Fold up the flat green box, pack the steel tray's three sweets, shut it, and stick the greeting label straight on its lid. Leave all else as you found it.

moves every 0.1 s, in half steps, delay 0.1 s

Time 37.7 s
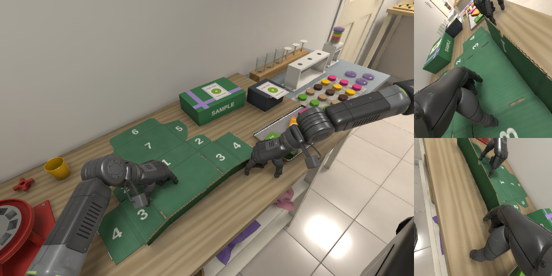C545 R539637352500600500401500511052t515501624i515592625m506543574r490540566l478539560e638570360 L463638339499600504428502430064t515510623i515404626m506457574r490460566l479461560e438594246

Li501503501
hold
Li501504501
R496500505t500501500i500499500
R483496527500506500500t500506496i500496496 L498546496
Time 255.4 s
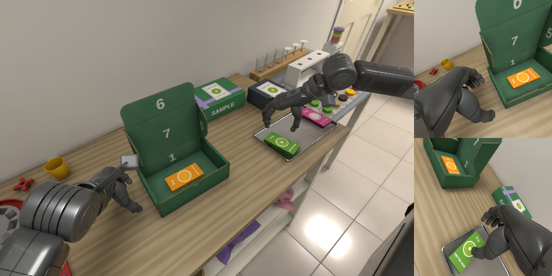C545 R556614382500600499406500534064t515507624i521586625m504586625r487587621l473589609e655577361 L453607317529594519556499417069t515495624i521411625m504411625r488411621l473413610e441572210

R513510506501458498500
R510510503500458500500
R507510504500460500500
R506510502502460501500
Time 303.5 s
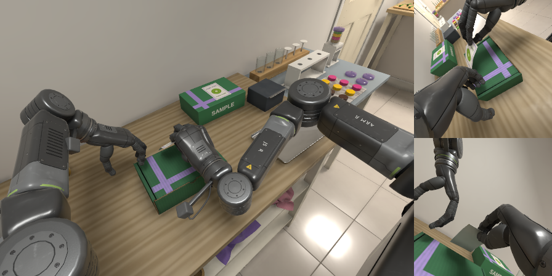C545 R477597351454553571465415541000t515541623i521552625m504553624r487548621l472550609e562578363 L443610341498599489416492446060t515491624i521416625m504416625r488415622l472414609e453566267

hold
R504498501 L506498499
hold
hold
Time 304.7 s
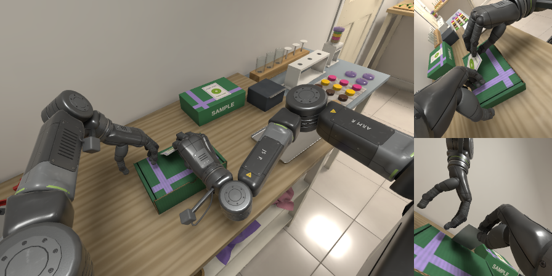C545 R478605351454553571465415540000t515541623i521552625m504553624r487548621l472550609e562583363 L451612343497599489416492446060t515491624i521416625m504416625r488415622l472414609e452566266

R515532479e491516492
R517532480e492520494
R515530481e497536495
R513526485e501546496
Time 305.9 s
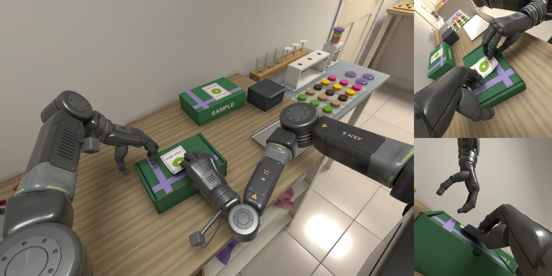C545 R482616344454553571465415540000t515541623i521552625m504553624r487548621l472550609e561595361 L450612343498599489416492446060t515491624i521416625m504416625r488415622l472414609e452566266

hold
L504496501
hold
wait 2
L528500513
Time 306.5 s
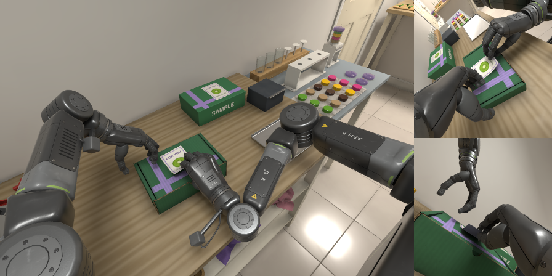C545 R482616344454553571465416540000t515541623i521552625m504553624r487548621l472550609e561595361 L451612343498599489416492446060t515491624i521416625m504416625r488415622l472414609e452566266

L555504527
L572508536
L567512532e515498526
L549522522
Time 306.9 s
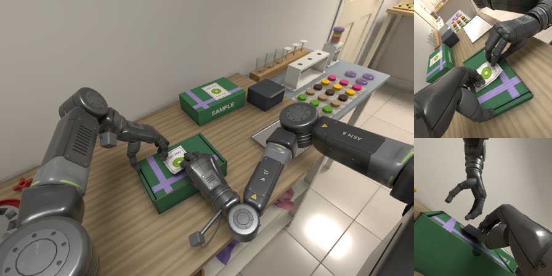C545 R482616344454553571465415540000t515541623i521552625m504553624r487548621l472550609e561595361 L459613348498599489416492446060t515491624i521416625m504416625r488415622l472414609e454566268

L533532514
L515530504
L506524499
L501518498
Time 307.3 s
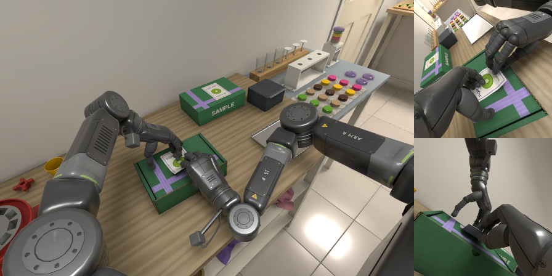C545 R482616344454553571465416541000t515541623i521552625m504553624r487548621l472550609e561595361 L466618351497599488416492446060t515491624i521416625m504416625r488415622l472414609e455568271

L500522497
L500522497
Li499497501m499497502
hold
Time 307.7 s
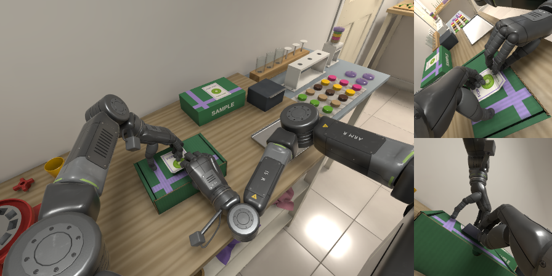C545 R482616345454553571465416541000t515540624i521552625m504552624r487548621l472550609e561595361 L467619352499600490416494446059t515491624i522418625m504418624r488415622l472414609e455569270

Lm499496502
Li499496500
Rt500504499i500497499m500499499 Li499495500m499495502
R500496500t501500500i500499500m500499500e503510500
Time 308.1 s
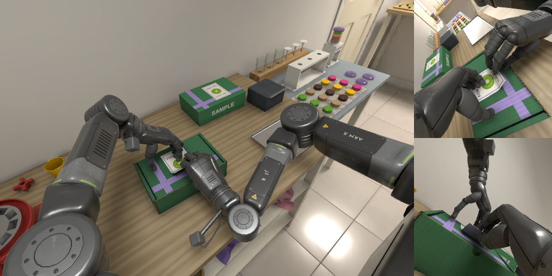C545 R482616344454553571465416541000t515540624i521552625m504552624r487548621l472550609e561595361 L467619352500600491416495446059t515491624i521418625m504418624r488415622l472414609e455569270

R499494502t500499500i500501500m500501500r500501500l500501500e506516499 L498522499495500506500
R497496503t500499500i500502500m500502500r500502500l500502500e506518499 Li499494500m500494502
R497494503t500498500i500503500m500503500r500503500l500503500e506516499
R499496504t501498499i500504500m500504500r500504500l500504500e506516499
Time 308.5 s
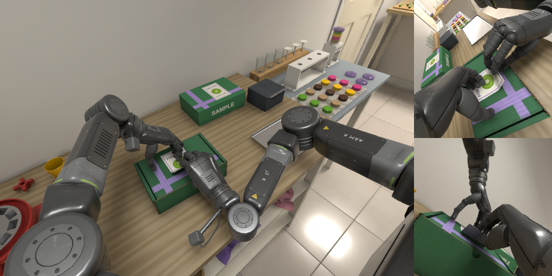C545 R482616345454553571465415540000t514538624i521553625m504553624r487549621l473551609e562598361 L466619352499600491416494446059t515491624i521417625m504417624r488415622l472414609e455569271

R499496504t501492500i500509500m500508501r500511500l500510500e506514499 Li499494500m500494503
Rt501491500m500508501r500512501l500514500e506516499 Lm499493503
R500498503t501491500r500510501l500510500 L500522497
Rl500505500
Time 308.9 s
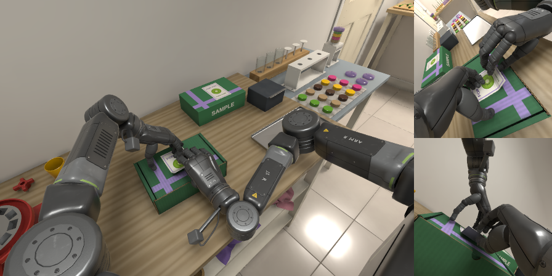C545 R481615345454553571465416540016t514531624i521562625m504561625r487561621l473563609e563601361 L466619352499600491416494446060t515491624i520415625m504417625r488415622l472414609e455569271

Rt501496500m500501500 Li500496500m499492503
Li501496500
Rt501499501
Rt501500501 Li501497500m500491503
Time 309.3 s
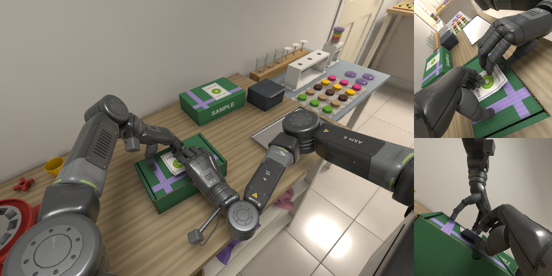C545 R481615345454553571465415540021t515526624i521563625m504563625r487564622l473565609e564601361 L466619352499600491416494446061t515491624i520414625m504417625r488415622l472414609e455569270

Li501498500
R500500500t501501500e501508498
R503500497e503516497 Li500499500m499490503
R505500494t501502500e504520495
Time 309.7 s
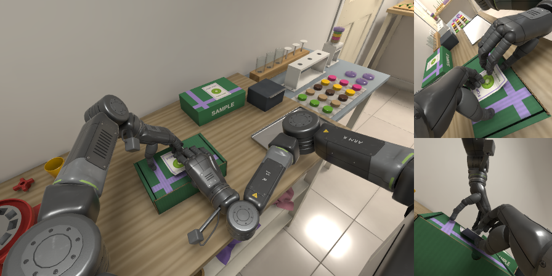C545 R481615345454553571465415540021t515527624i521563625m504563625r487564622l473565609e564602361 L466619352499600491416494446061t515491624i521413625m504417625r488415622l472414609e455569270

R508498491e502520494 Li501500500
R510496488t500503500e502520494 Li500501500m499489503
R510496485e501520493 Lm498489503
R510498488t499502500e501520493
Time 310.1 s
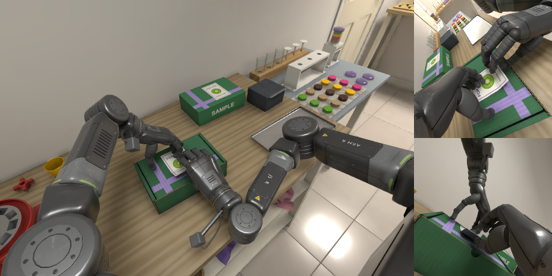C545 R483615343454553571465415540019t516529624i521563625m504563625r487564622l473565609e564606360 L466619352499600491416494446061t515491624i521414625m504417625r488415622l472414609e455569270

R510500488e501520493 Li500502500m498488503
R510500488e502520491
R510496488e500520490
R510496488e500520490 Li500502500m499487503
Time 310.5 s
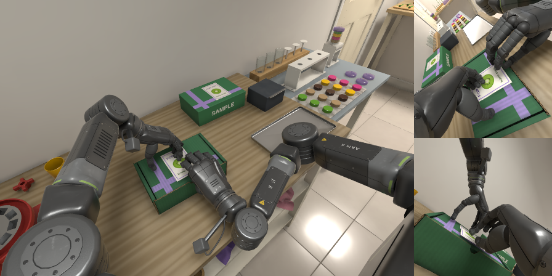C545 R484615340454553571465415540018t515530624i521563625m504563625r487564622l473565609e565610358 L466619352499600491416494446061t515491624i521415625m504417625r488415622l472414609e455569270

R510496488e500520490
R508496491e501514493
Lm499487503
hold
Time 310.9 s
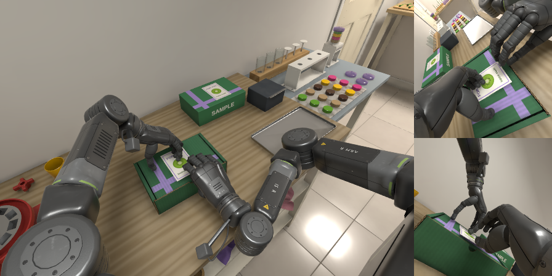C545 R486614338454553571465415540018t515530624i521563625m504563625r487564622l473565609e565614357 L466619352499600491416494446060t515491624i521416625m504417625r488415622l472414609e455569270

Lm499486503
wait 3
R502500504
R501500506 Lm499485503
hold
R500500503
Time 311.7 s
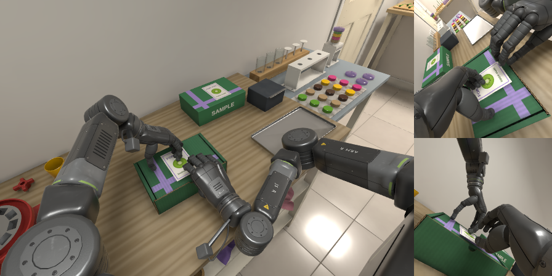C545 R486614338454553571465415540018t515530624i521563625m504563625r487564622l473565609e565614357 L466619352499600491416494446060t515491624i521416625m504416625r488415622l472414609e455569270

hold
Lm499485503
R502494501497500500500
R508468499487504497500e496512492
R517440501475506492500e492526481 L501518498m499484503
